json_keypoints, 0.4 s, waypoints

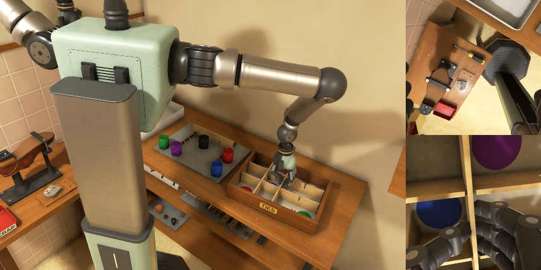R 272 -553 70, -8 -12 -99, -31 -94 14, 0, tips 0 -10 144, 23 8 146, 0 8 146, -23 8 147. L 372 373 507, 0 0 -100, 0 -100 0, 126, tips 0 76 145, 23 -74 147, 0 -74 147, -23 -74 147. Base. Camera -703 -396 951, 80 16 -58, 22 -97 4
{"right": {"points": [281.5, -538.4, 188.7, 274.6, -543.1, 68.6, 268.5, -561.9, 71.3], "thumb": [0.0, -9.8, 144.0], "index": [23.0, 7.9, 146.2], "middle": [0.0, 7.7, 146.4], "ring": [-23.0, 7.6, 146.7]}, "left": {"points": [372.5, 373.0, 626.8, 372.3, 299.7, 506.9, 372.3, 445.8, 506.7], "thumb": [0.0, 75.7, 144.9], "index": [23.0, -74.1, 146.5], "middle": [0.0, -74.1, 146.5], "ring": [-23.0, -74.1, 146.5]}, "base": [0.0, 0.0, 0.000]}

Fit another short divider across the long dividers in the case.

{"right": {"points": [281.4, -539.2, 185.8, 274.9, -542.1, 65.5, 267.6, -564.1, 68.7], "thumb": [0.0, -12.2, 144.1], "index": [23.0, 11.0, 146.5], "middle": [0.0, 10.6, 146.6], "ring": [-23.0, 10.9, 146.9]}, "left": {"points": [372.8, 371.8, 627.1, 372.5, 298.7, 507.1, 372.6, 444.8, 507.1]}}
